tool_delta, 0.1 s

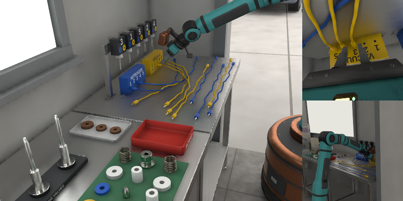R 44 495 1503, -62 74 27, -40 0 -91, 30. Camera 1349, -2 44 90, 100 6 0

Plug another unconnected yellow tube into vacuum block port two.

R511492467512501513500
